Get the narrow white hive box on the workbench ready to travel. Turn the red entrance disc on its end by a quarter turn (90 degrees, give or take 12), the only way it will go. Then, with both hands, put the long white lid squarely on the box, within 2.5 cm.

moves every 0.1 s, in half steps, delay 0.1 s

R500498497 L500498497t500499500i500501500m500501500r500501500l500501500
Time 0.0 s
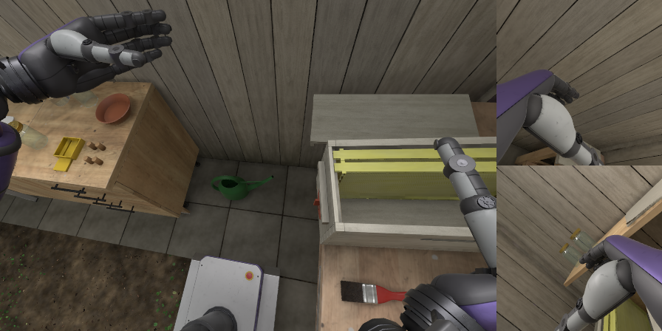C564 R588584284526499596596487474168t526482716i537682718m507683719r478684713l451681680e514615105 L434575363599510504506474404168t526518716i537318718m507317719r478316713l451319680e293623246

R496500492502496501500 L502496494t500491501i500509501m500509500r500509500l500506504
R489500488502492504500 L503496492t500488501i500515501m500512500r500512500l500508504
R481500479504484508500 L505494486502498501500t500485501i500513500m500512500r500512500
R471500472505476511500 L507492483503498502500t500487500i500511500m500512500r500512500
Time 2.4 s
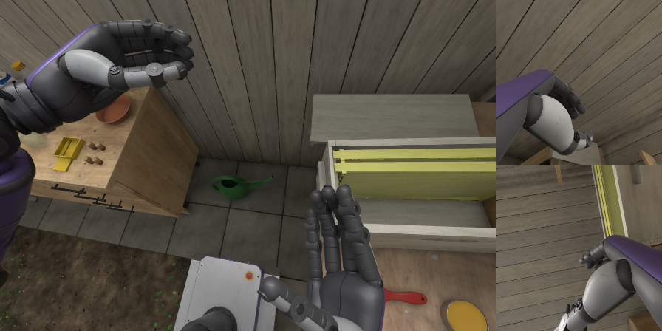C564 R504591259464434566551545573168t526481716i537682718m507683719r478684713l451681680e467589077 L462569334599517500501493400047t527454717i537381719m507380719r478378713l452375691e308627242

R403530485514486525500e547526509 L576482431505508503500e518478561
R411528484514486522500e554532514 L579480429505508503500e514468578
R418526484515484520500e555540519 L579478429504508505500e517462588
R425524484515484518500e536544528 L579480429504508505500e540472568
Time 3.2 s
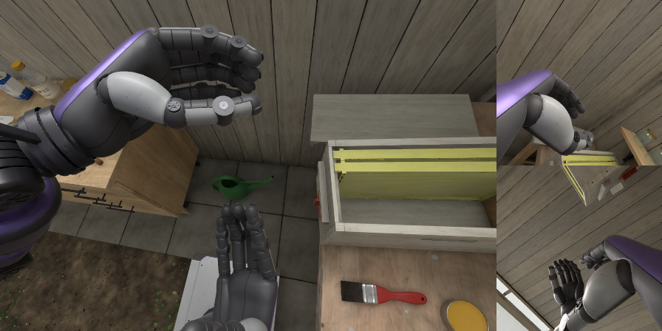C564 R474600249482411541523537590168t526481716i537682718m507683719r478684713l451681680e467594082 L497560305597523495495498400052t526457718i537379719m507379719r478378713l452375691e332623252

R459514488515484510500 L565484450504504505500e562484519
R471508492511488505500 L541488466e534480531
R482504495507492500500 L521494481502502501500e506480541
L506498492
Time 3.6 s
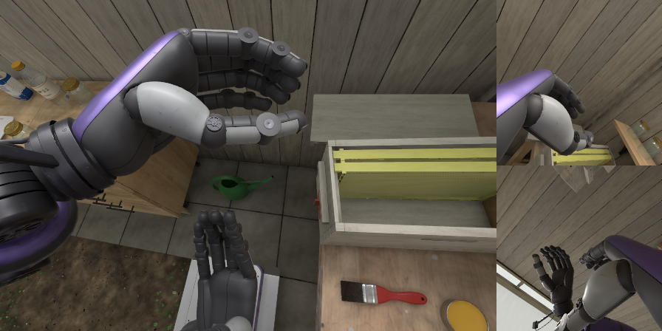C564 R469601247485407534515531594168t526481716i537682718m507683719r478684713l451681680e468598086 L505559299597526496495500400052t527457718i537379719m507379719r478378713l452375691e343621254

hold
hold
hold
hold
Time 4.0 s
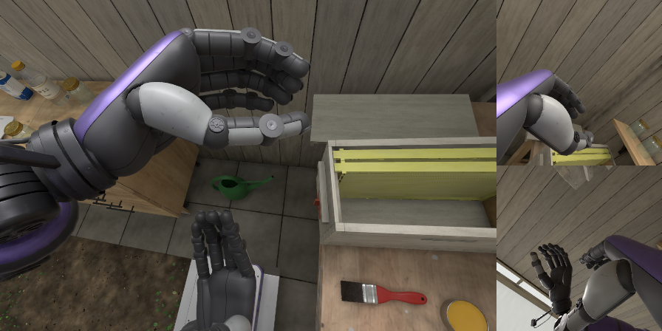C564 R469601248484407533515531594168t526481716i537682718m507683719r478684713l451681680e469599086 L505558299597526495494500400052t527457718i537379719m507379719r478378713l452375691e342621255

hold
R498500496 L500500493
hold
hold
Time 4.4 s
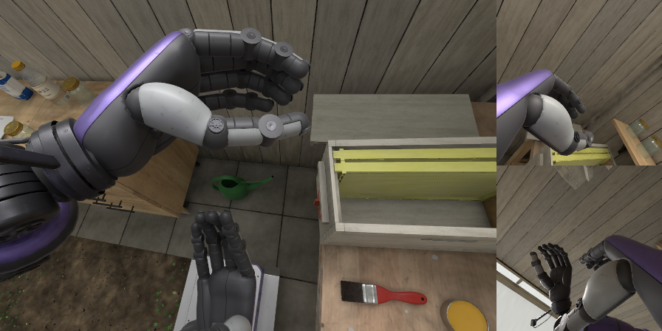C564 R468601247484407533515531594168t526481716i537682718m507683719r478684713l451681680e469599086 L505559299597525494494500400052t527457718i537379719m507379719r478378713l452375691e342621255

hold
hold
Rt501501500i500501500
Rt535522504i501512495m500507499r500502500
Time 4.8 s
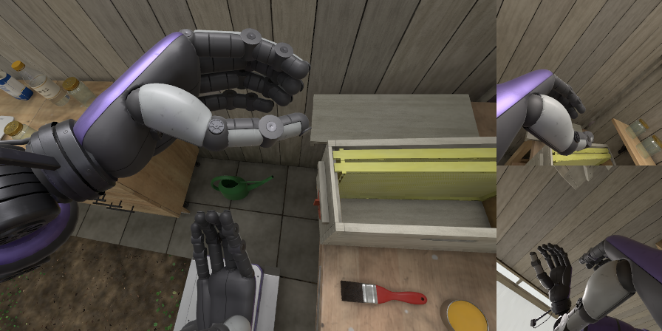C564 R468601248484407533515531594168t527482716i537682718m507683719r478684713l451681680e469599086 L505559299597525494494500400052t527457718i537379719m507379719r478378713l452375691e342621255

Rt587572491i505539480m500525495r498516495l498504498 L499498494
Rt600621459i508556465m500551487r496528489l491514490
Rt552647426i508554457m501563472r493553470l484527478
R500500497500500500500t486623427m501552467r494542473l484527475
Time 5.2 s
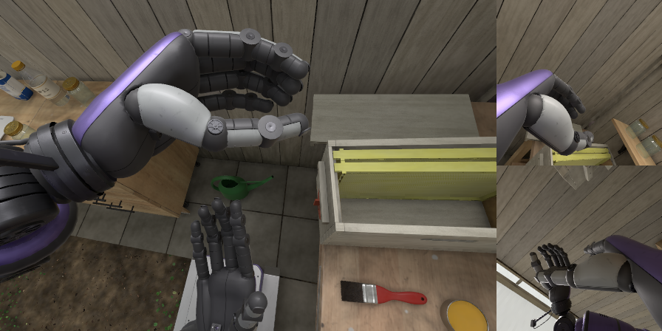C564 R469601248484407534515531594102t640608674i544735687m507739704r474720698l442693672e469599086 L505558299597526495494500400052t527457718i537379719m507379719r478378713l452375691e342621255

Rt462570458i502515484m501521483l488520480
R498498496t470529483i501507491m500512488r498514486l494509490
Rt486509495r499510490l497505494
Ri501505493r499508492l500500499
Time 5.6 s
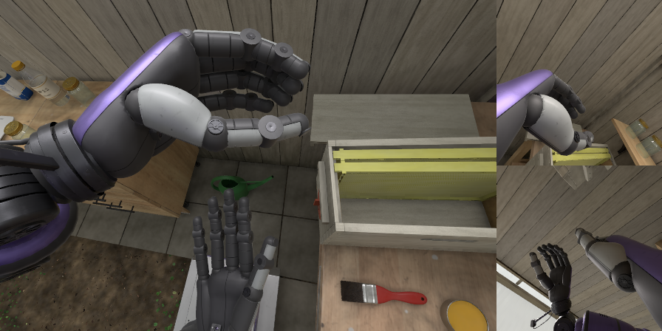C564 R468601247484407534515532594049t598681630i546746676m508768679r469752672l431711655e469598086 L505558298597525494494500400052t527457718i537379719m507379719r478378713l452375691e342621255

R500504497l500500499 L500504497
R500510497t500501500r500501499l499505493e496526519 L501510496e495502518
R500516497l498508490e497534518 L501516496e497510518
R500522497e500540517 L500522497e497518515
